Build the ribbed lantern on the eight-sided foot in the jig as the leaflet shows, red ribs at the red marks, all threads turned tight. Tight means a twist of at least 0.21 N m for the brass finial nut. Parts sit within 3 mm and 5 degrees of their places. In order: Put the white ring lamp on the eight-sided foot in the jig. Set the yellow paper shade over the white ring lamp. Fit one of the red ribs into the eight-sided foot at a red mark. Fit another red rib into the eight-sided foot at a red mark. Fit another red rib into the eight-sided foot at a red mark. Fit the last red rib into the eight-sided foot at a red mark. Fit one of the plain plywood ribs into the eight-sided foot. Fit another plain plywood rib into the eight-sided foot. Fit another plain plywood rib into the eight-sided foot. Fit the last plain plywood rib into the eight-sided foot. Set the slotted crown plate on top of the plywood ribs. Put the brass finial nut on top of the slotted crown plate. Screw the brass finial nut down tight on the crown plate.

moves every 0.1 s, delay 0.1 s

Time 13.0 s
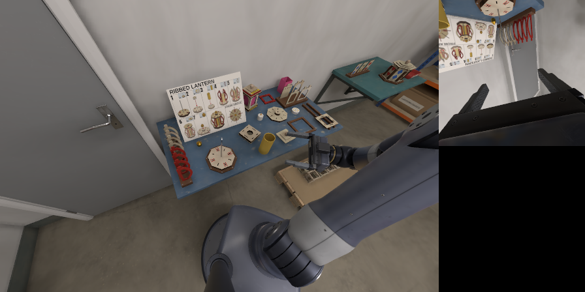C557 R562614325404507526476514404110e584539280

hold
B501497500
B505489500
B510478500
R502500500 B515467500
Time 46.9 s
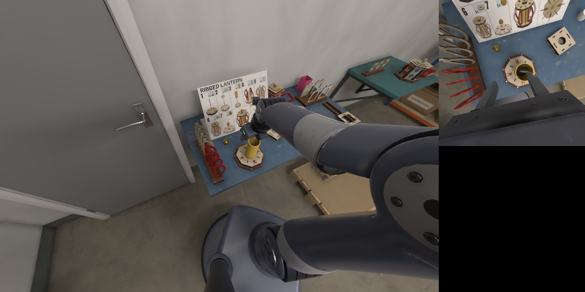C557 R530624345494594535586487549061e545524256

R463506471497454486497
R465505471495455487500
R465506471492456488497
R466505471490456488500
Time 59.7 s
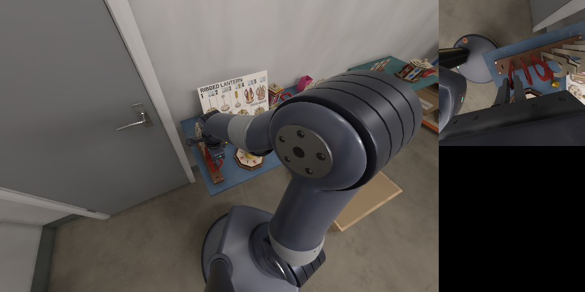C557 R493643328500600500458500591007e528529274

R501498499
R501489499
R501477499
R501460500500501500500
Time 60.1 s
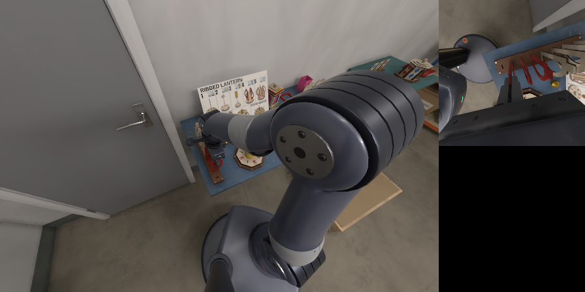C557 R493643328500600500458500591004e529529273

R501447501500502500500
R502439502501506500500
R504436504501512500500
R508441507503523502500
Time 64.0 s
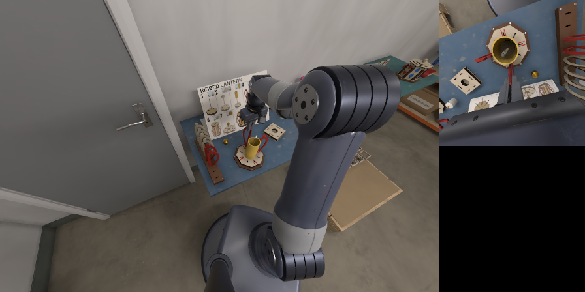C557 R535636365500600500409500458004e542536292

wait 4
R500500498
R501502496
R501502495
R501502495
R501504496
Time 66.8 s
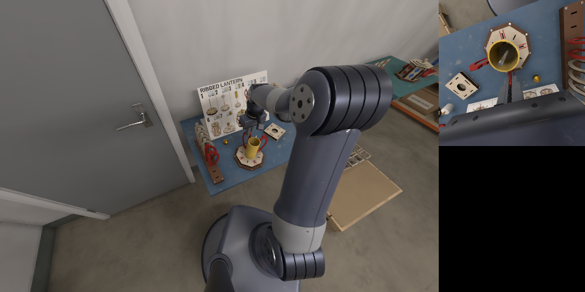C557 R535642363500600500409500458009e542537294

hold
R501498499
R501490499
R500479499501499500500
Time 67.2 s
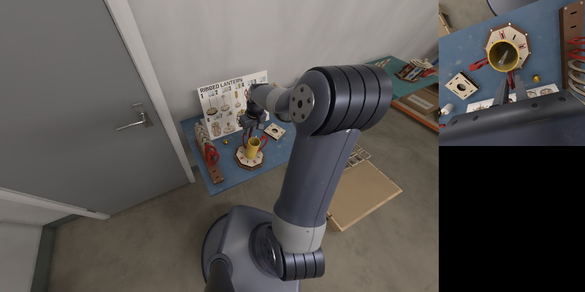C557 R535642363500600500409500458016e542537294

R498465498502493500500
R495458496503484501505
R490471494505469501500
R485490492507457500500
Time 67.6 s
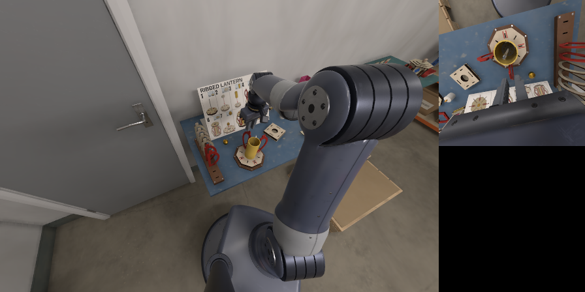C557 R534629363500600502415501448016e542532286

R483499491508451499500
R483500491508450497500
R483501491508450496500
R483501490507450495500
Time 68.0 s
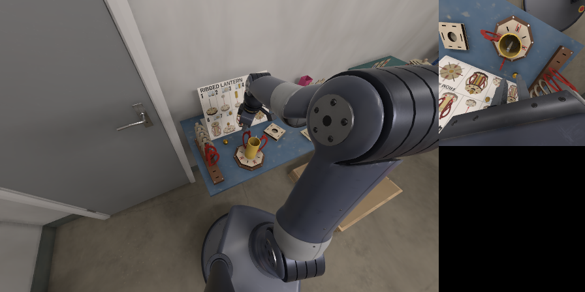C557 R527627360497599512468511406021e541529278

R483500490507450494500
R484500490507451493500
R483500490506450491500
R483501490505450490500
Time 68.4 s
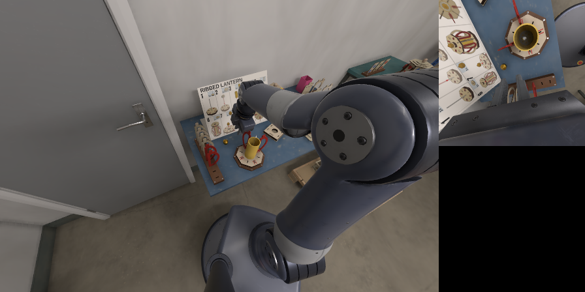C557 R519627356494598520541520411021e540527273

R483501489504449490500
R484500489503450490500
R484500489503450490500
R483501489502450490500
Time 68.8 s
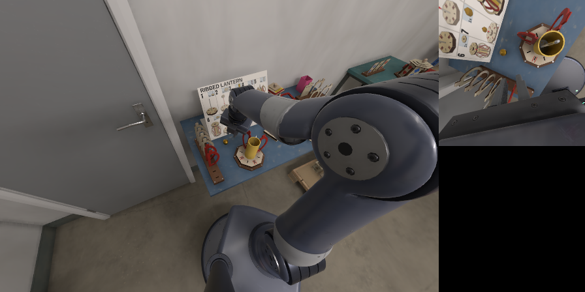C557 R513628352494597522589515457021e538527270

R483501489501450489500
R484501489501449489500
R484501488500449490500
R484501488499450491500
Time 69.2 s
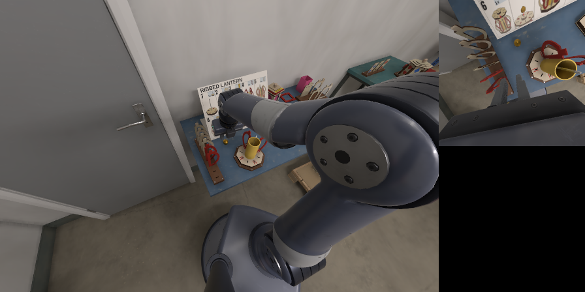C557 R505628347494598520595499530021e536527269

R484500488498450491500
R484501488496450491500
R484501488495449492500
R484501488495450494500
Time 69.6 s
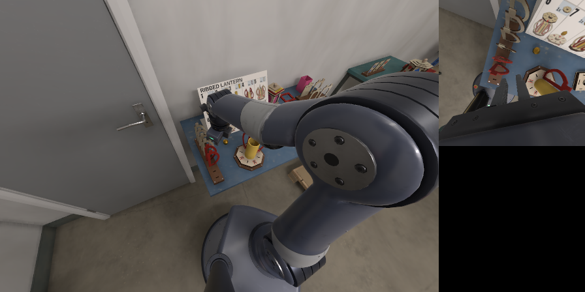C557 R497629342497599513540490591021e533527270

R485501488494453495500
R487501489494458496500
R492505493496471498500
R497510496498485500500
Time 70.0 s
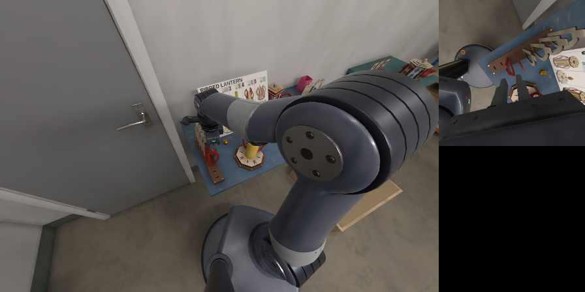C557 R490629337500600503471498596021e529529273

R500508498499494500500
hold
hold
hold
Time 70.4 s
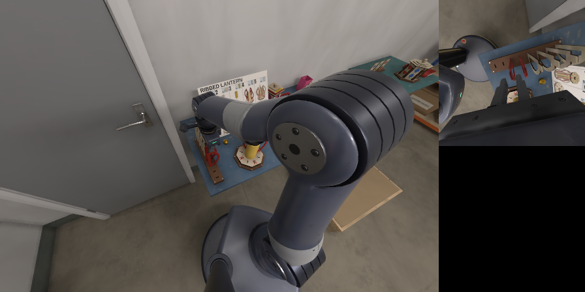C557 R489632336500600501458500591021e528530275

hold
hold
hold
R501499500
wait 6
R502506498
R502513498
R502518498
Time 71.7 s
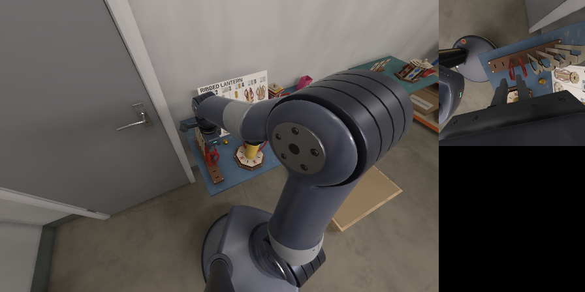C557 R489632336500600501458500591021e528530275

R501519499
R501518499
R501514499500500500479
R501507499
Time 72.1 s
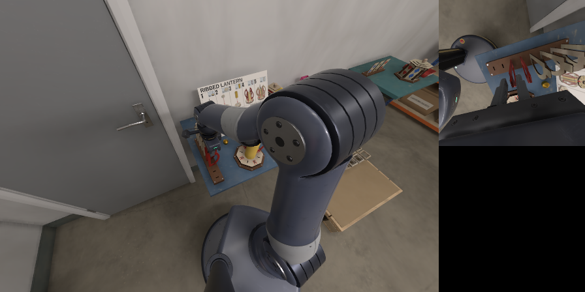C557 R490641336500600500458500591021e526532279

hold
hold
R501497499
R501488499
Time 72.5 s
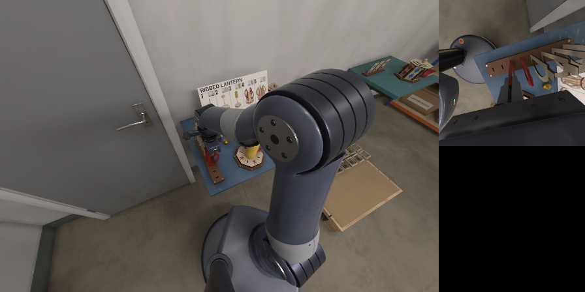C557 R490643336500600501458500591004e525532280

R501477500
R503460500501502501500
R509450500503507502500
R529464500508521504500
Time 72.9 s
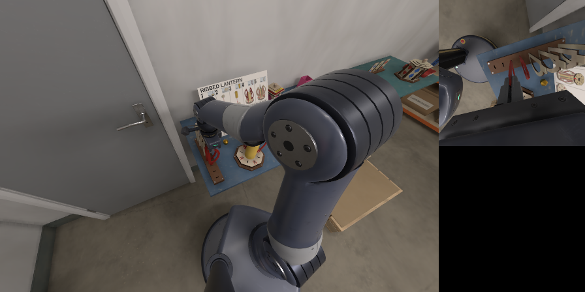C557 R490634336500600501459499591004e528530275

R548484501512536507500
R561497500511545509500
R566501499507548510500
R568503497501549508500
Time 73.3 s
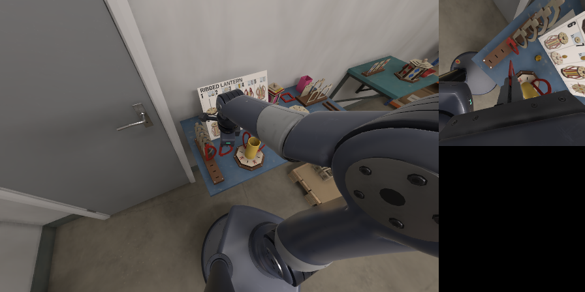C557 R508624336494598516505484599004e540524259

R568503495495549507500
R567503494488548504500
R560504496484544500500
R539512508486533498500
